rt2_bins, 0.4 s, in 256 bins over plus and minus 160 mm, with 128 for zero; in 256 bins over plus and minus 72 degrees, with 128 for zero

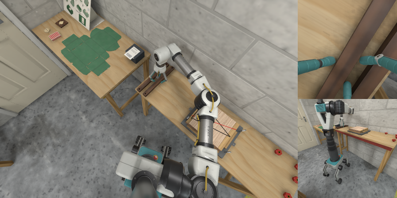R 631 126 841, 0 0 -100, 40 92 0, 50, tips 0 -32 199, 27 16 199, -28 16 199. Base. Head 20 69. Camera 111 16 1784, 34 12 -93, 34 -94 0

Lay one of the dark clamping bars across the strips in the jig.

0 128 128 127 128 128 128 192 128 138 128 126 127 128 130 127 128 128 128 128 128 128
